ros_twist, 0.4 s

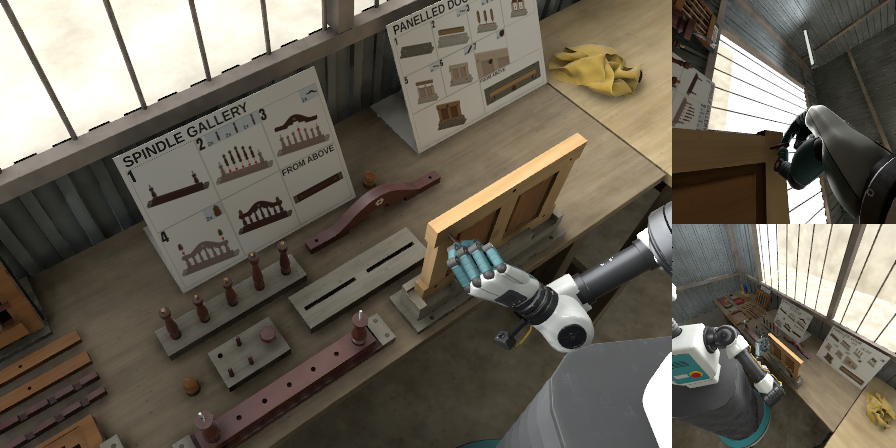R 202 -372 257, 40 -89 23, 73 46 50, 0, tips 18 35 106, 19 54 108, 6 44 67, -10 42 59, -22 41 54. Base. Camera 444 134 1051, -5 -57 -82, -99 10 0

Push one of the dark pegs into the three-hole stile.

twist: {linear: {x: 0.007, y: -0.013, z: 0.000}, angular: {x: 0.00, y: 0.00, z: 0.00}}
gripper: {position: 0.000}
thumb: {thumb_x: 0.000, thumb_y: 0.000, thumb_z: 0.000}
index: {index_x: 0.000, index_y: 0.000, index_z: 0.000}
middle: {middle_x: 0.000, middle_y: 0.000, middle_z: 0.000}
ring: {ring_x: 0.000, ring_y: 0.000, ring_z: 0.000}
little: {little_x: 0.000, little_y: 0.000, little_z: 0.000}
cmd_vel: {linear: {x: 0.000, y: 0.000}, angular: {z: 0.000}}
